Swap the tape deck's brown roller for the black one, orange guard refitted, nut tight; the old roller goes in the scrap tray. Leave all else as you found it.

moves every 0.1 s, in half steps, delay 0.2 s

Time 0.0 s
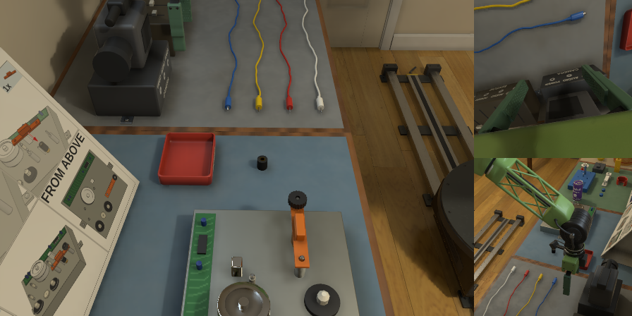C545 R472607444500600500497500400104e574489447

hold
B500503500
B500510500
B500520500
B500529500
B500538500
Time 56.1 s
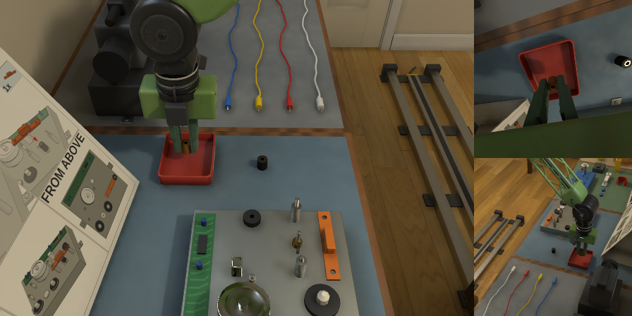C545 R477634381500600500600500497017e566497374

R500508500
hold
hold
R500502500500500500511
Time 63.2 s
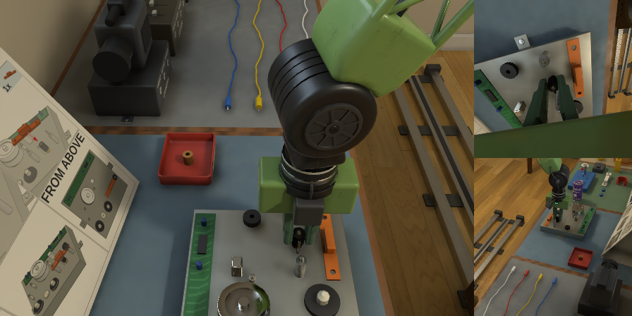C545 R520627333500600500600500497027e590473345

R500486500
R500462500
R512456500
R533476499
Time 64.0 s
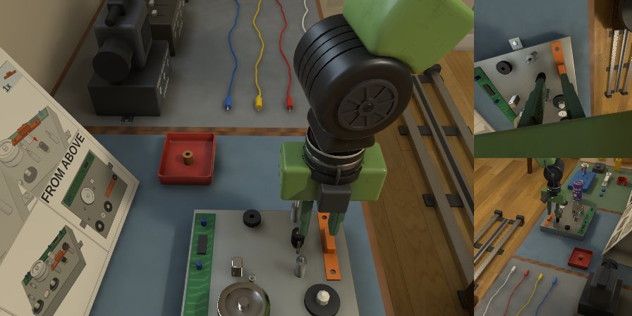C545 R528621333500600500600500498028e597466345

hold
hold
R502518500
R502534500500502500500
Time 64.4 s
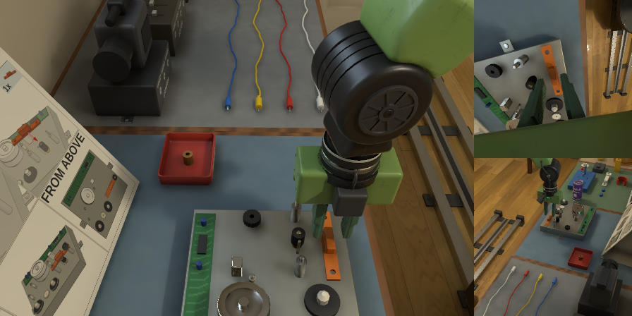C545 R530622333500600500600500498028e598466345

R502534498
R500520498
R500510500
hold
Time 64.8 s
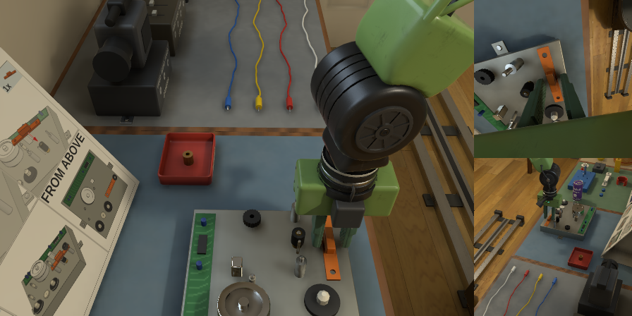C545 R531628333500600500600500497028e594469344

hold
R500500500500500500472
hold
hold
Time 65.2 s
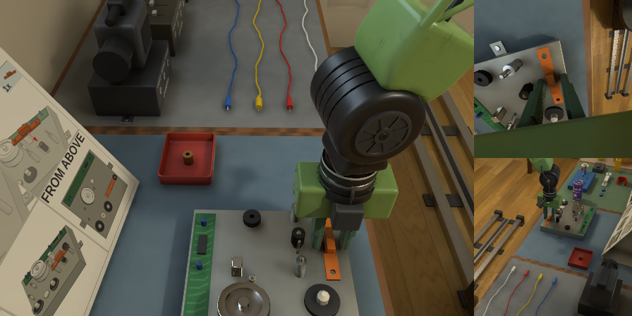C545 R531629333500600500600500497025e594469344

hold
hold
hold
R500496500
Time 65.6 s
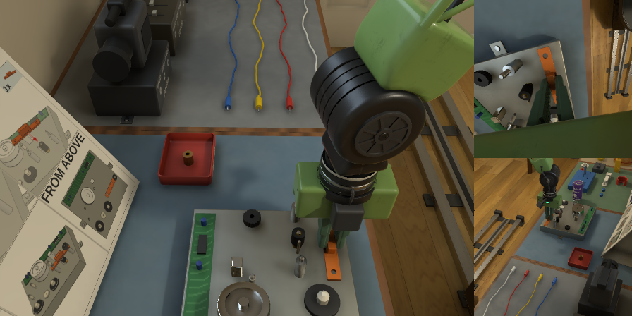C545 R531629333500600500600500497011e594469344

R500476500
R500452500
R500442500
R496444499
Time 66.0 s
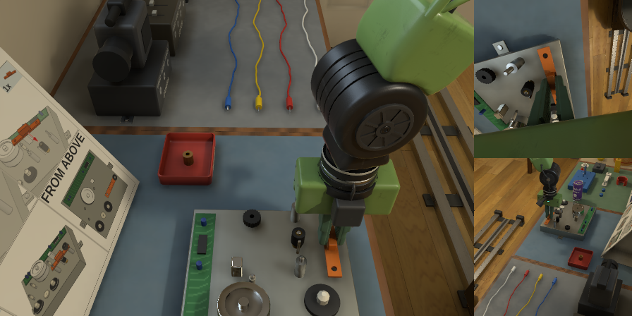C545 R531623333500600500600500497011e597466345

R480460501
R461476502
R451494501
R453502501
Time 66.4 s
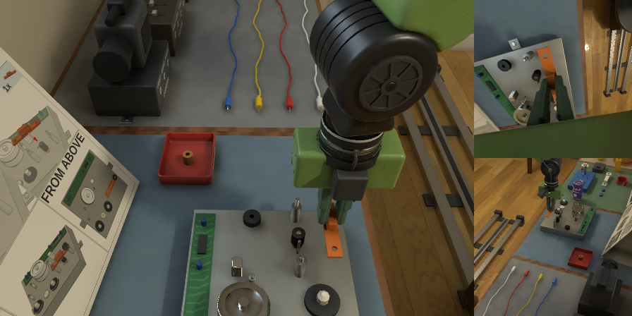C545 R526614333500600500600500497011e601464346

R469508501
R490512500
hold
hold
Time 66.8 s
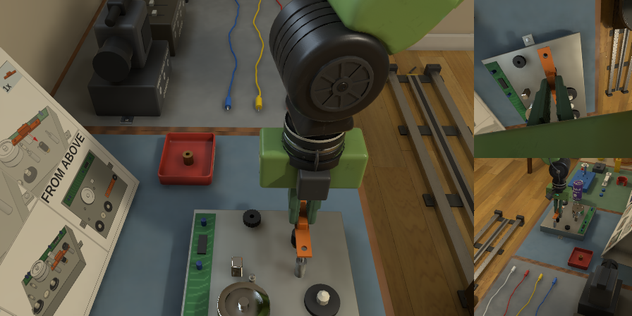C545 R520616333500600500600500497011e596467346

R500500500
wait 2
R500502500
R500506500
R500512500
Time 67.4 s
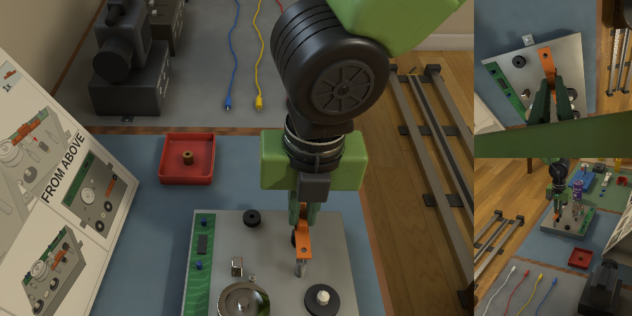C545 R520616333500600500600500497011e596467346

R500518500
R500522500
R500520500
R500512500
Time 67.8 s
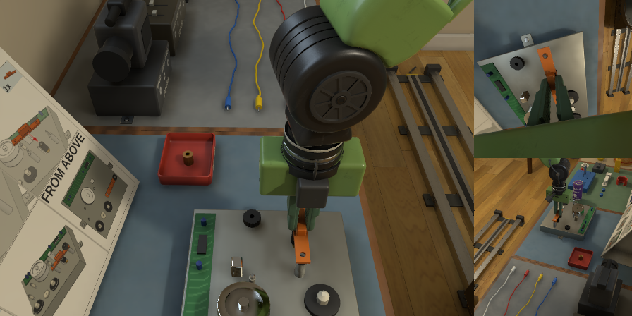C545 R520620333500600500600500497011e594469345

hold
hold
R500502500500500500513
hold
hold
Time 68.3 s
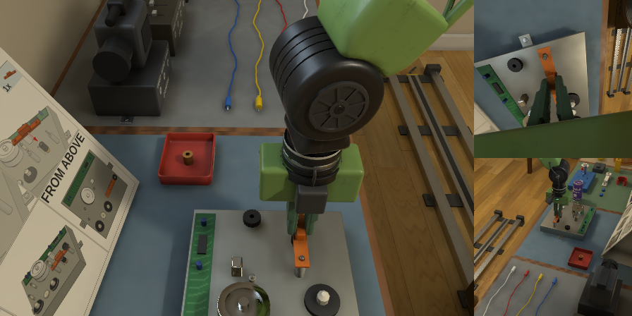C545 R520621333500600500600500497011e593469345

hold
R500488500
R500466500
R491460505500490500516
